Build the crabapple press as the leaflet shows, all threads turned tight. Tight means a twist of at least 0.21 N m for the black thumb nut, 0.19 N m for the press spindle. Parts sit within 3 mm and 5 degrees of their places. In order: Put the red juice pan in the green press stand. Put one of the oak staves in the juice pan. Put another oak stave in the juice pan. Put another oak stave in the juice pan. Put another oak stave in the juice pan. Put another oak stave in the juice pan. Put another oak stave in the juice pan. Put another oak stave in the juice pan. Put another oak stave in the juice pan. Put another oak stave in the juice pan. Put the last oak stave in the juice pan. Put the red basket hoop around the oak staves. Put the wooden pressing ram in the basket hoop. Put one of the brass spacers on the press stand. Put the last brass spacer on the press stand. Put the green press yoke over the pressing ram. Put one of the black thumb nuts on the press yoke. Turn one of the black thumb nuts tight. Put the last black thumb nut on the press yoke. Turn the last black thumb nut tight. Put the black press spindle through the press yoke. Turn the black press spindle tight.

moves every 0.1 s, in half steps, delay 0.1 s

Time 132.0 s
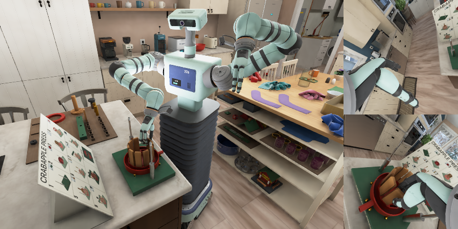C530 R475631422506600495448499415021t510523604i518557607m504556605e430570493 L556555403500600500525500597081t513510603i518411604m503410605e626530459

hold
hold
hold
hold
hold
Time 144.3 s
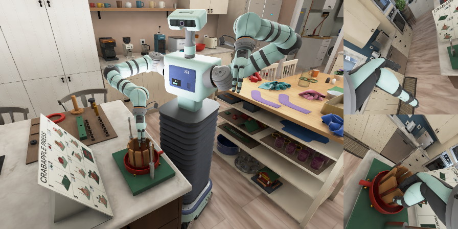C530 R468631424499600500505500400015t512527604i518555606m504555605e419577504 L556555402500600500525500597081t513510603i518411604m503410605e626530459

hold
Rt499501500m500499500
hold
hold
R498478502t503494500i499504500m500505500
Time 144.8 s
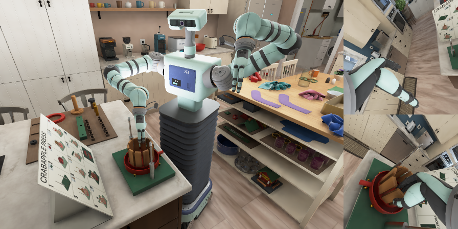C530 R468631424499600500505500400019t509524604i518557606m504556605e419577504 L556555403500600500525500597081t513510603i518411604m503410605e626530459

R498458502500502500500t503490500i499508500m500509500
R499436504500508500500
R495416507500514500500
R482404514500524500500
R468402522500530500500
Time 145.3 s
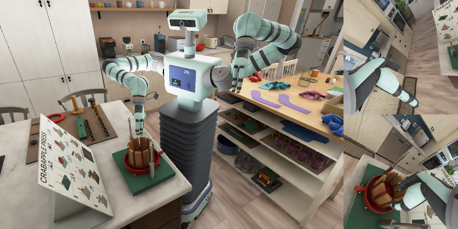C530 R467616425499600500497500400037t512515604i517565606m504564605e418569504 L556555402500600500525500597081t513510603i518411604m503410605e626530459

R446420537500534500500
R426442549500536500500
R415468555500534500500
R409490558500530500500
R407508558500526500500
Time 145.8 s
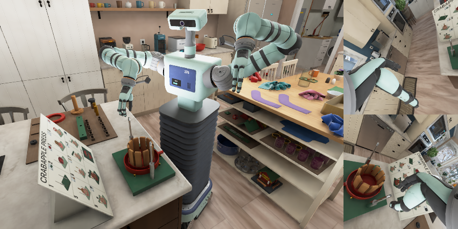C530 R449600436499600499466499406038t512514604i517565606m504564605e413554516 L556555403500600500525500597081t513510603i518411604m503410605e626530459

R409518558500524500500
R409524558502524500500
R409524558502524500500
R409522558500524502500
R409522558500524502500
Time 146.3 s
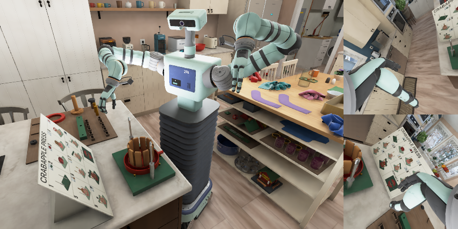C530 R427605450500600500447499415038t512514604i517565606m504564605e404556536 L556555403500600500525500597081t513510603i518411604m503410605e626530459

R411522557500524500500
R411522557500524500500e495504562
R411522557502524500500e498504555
R411522555502524500500e500504553
R411522555500524502500
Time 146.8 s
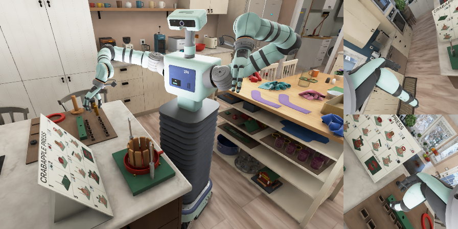C530 R399613466500600500428500431038t512514604i517565606m504564605e402558554 L556555403500600500525500597081t513510603i518411604m503410605e626530459

R411522555500524502500
R413522557500524500500
R413522557500524500500
R413522555500524502500
R411520555500524502500
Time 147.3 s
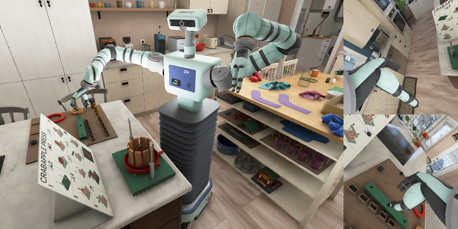C530 R374619481500600500414500449038t512514604i517565606m504564605e403560566 L556555403500600500525500597081t513510603i518411604m503410605e626530459

R411520555500524502500
R413520555500524502500
R413522555500522502500
R413522555498522500500
R413524555498522500500e496514489
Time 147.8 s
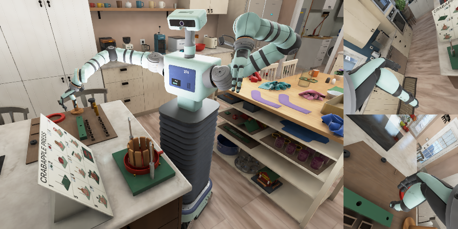C530 R349626496500600500405500470038t512514604i517565606m504564605e403563569 L556555403500600500525500597081t513510603i518411604m503410605e626530459

R415528555500520502500
R416536552500522502500
R421542547500524502500
R438550538500526502500
R456554527500526502500
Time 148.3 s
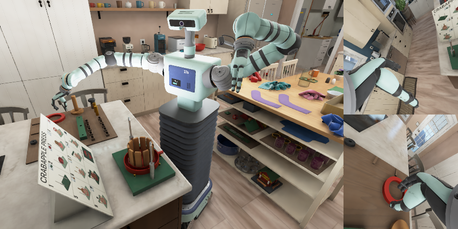C530 R326637511501600500400501491038t512514604i517565606m504564605e401570564 L555555403500600500525500597081t513510603i518411604m503410605e626530459

R478546512500520502500
R494532503500512502500
R502516500
hold
hold
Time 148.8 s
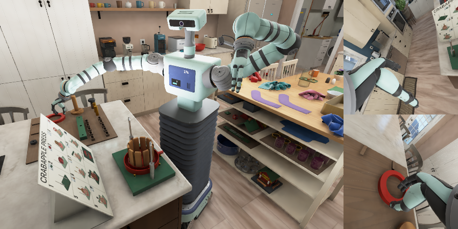C530 R321647513500600500400500504038t512514604i517565606m504564605e400578557 L555555403500600500525500597081t513510603i518411604m503410605e626530459

R504496499
hold
R502498500
R504506499
R506516499
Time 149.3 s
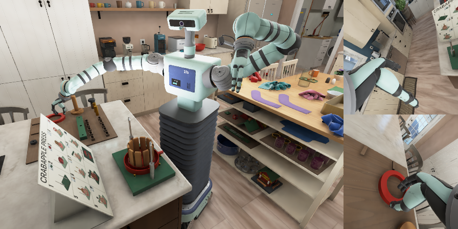C530 R322647513500600500400500504038t512514604i517565606m504564605e400578557 L555555403500600500525500597081t513510603i518411604m503410605e626530459

R506526501
R504532501500502500500
R502528502
R502518502
R502508502
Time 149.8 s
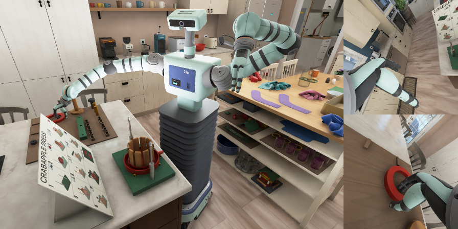C530 R322655513500600500400500504038t512514604i517565606m504564605e401583555 L555555403500600500525500597081t513510603i518411604m503410605e626530459

hold
hold
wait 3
R504496499
hold
R504496499
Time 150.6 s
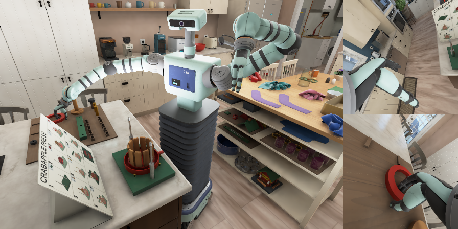C530 R322656513500600500400500504038t512514604i517565606m504564605e401583554 L555555403500600500525500597081t513510603i518411604m503410605e626530459

hold
hold
Rt501507500i500494500m500494500
Rt501512501i502494501m499493502
Rt501512501i502493501m499492501
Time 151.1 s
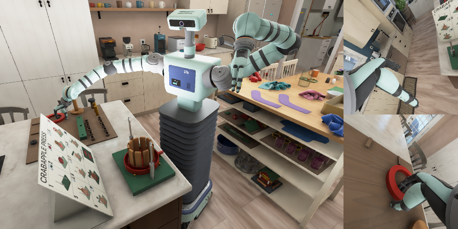C530 R323656512500600500400500504032t513517605i517562606m504562605e401583554 L555555403500600500525500597081t513510603i518411604m503410605e626530459

Rt501513499i501492500m500491499
Rt502513498i499490499m500489497
Rt502513497i499490498m501489496
Rt502519495i499489497m501488496
Rt501521493i499487496m501488495
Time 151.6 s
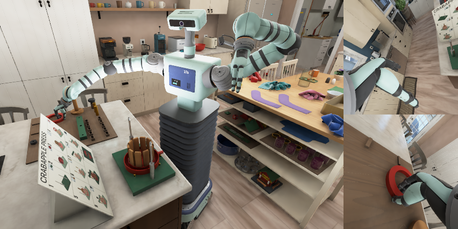C530 R323656512500600500400500504015t514527606i518554606m503554606e401583554 L555555403500600500525500597081t513510603i518411604m503410605e626530459

Rt500521493
Rt499521493m500489495
Rt498522493
Rt497522492
R502494502
R502480502498498500500
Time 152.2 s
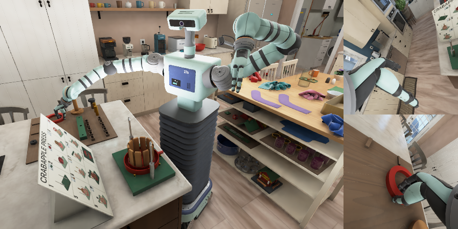C530 R323655513500600500400500504014t512527606i518554606m503553606e401583554 L555555403500600500525500597081t513510603i518411604m503410605e626530459

R504462499498496500500
R515442493500486500500e501454526
R532428484500476502500e501446540
R554424472498472502500e505446550
R570428460498472500500
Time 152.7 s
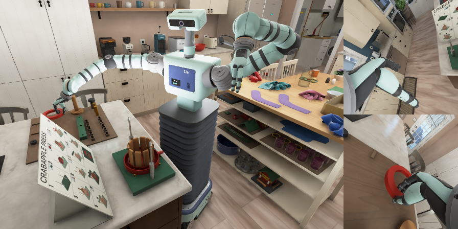C530 R327643510499600500400499492014t511527606i518553606m503554606e401575561 L555555403500600500525500597081t513510603i518411604m503410605e626530459

R581434454500476500500
R584440450500480500500
R586446447500480498500
R588450447500478498500
R590452447498478500500
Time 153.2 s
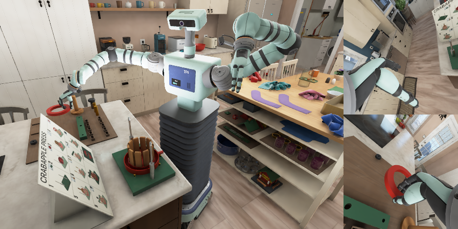C530 R349627497499600499404499471014t510527606i518553606m503554606e403564569 L555555403500600500525500597081t513510603i518411604m503410605e626530459

R590452449498476500500
R588452449498476500500
R590454447500476500500e501478484
R590456447500476500500
R592458446500476498500
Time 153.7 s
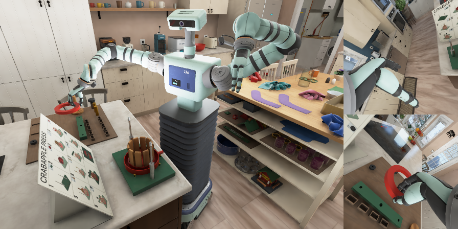C530 R373616482498600498413498450014t510527606i518553606m503554606e403559569 L556555403500600500525500597081t513510603i518411604m503410605e626530459

R592460446498476498500
R592460446498476500500
R592462446498476500500
R592466446500476500500
R590466447500476500500
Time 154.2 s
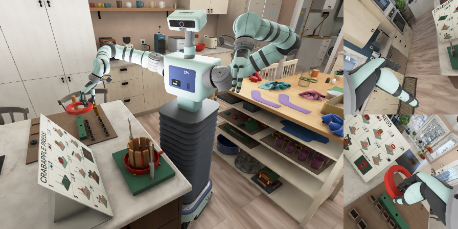C530 R397606467499600497426497432014t510527606i518553606m503554606e403556560 L556555403500600500525500597081t513510603i518411604m503410605e626531459

R592468446498474500500
R592470446498474500500
R592472448498476500500
R592474448498476500500
R592476448498476500500
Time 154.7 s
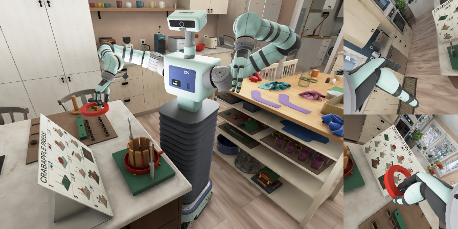C530 R422599452499600497444497417014t510527606i518553606m503554606e404553543 L556555403500600500525500597081t513510603i518411604m503410605e626531459

R592478446498476500500
R592478446498476498500
R594482446498474500500
R592492448498474500500
R590510449498470500500
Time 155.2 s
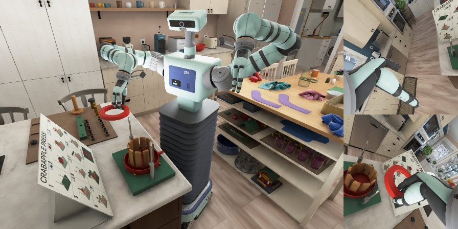C530 R445594438499600496463496407014t510527606i518553606m503554606e410551523 L556555403500600500525500597081t513510603i518411604m503410605e626531459

R585530452498468500500
R570556460498466500500e523546447 Le500498498
R554576472496466501500
R532584484496470499500
R513582495498476498500
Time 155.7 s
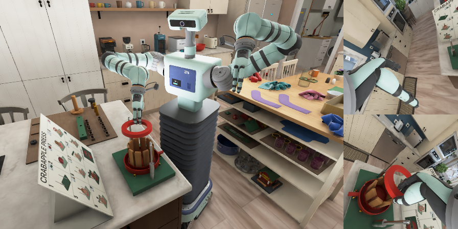C530 R466606425499600496492496400014t510527606i518553606m503554606e418560506 L556555402500600500525500597081t513510603i518411604m503410605e626530459

R502564502498484500500
R501542504498492500500
R501520504
hold
hold
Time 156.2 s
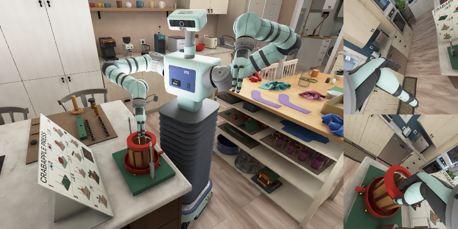C530 R469621424500600495505495400014t510527606i518553606m503554606e417572505 L556555403500600500525500597081t513510603i518411604m503410605e626530459

hold
hold
hold
R497496505
R497498505
hold
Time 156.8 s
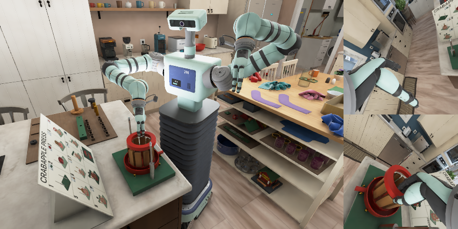C530 R468621424500600495505495400014t510527606i518553606m503554606e417572505 L556555402500600500525500597081t513510603i518411604m503410605e626530459

R499496504
hold
hold
R496500503502504498500
R496506503504506497500
R497508505504506499500
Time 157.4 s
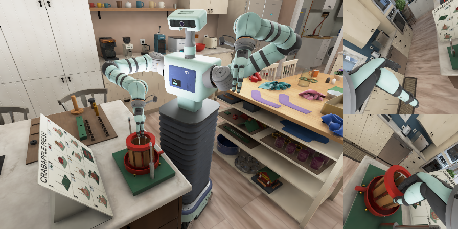C530 R468622424501600496503496400014t510527606i518553606m503554606e417572506 L556555403500600500525500597081t513510603i518411604m503410605e626530459

R497508505504504499500
R499508504
R499508504
R498508502
R500508502
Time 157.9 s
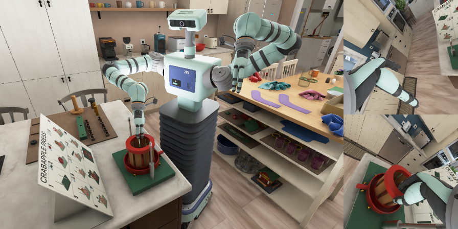C530 R467625425501600498501498400014t510527606i518553606m503554606e417574505 L556555402500600500525500597081t513510603i518411604m503410605e626530459

R501512504
R498512502
R498508500
hold
hold
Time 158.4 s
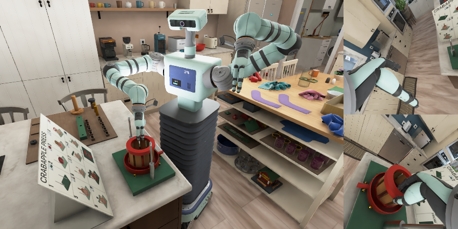C530 R467628425501600498501498400014t510527606i518553606m503554606e417575505 L556555403500600500525500597081t513510603i518411604m503410605e626530459

R499500504
Rt497495499i500505500m500504500
Rt496489499i500507500m500508500
Rt497488499i499506500m500507499
Rt498486499i500508500m500507499
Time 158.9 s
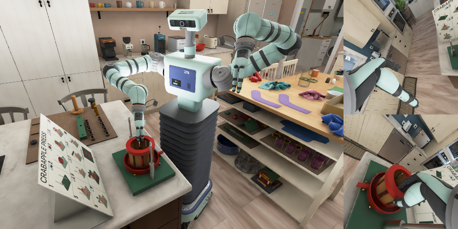C530 R467628425501600498501498400020t508524605i518556606m503557606e417576505 L556555403500600500525500597081t513510603i518411604m503410605e626530459

Rt499491499m500505500
Rt499498499
Rt500503499i500501499m501501500
Rt500504500
Rt500503500
Rt500502500
hold
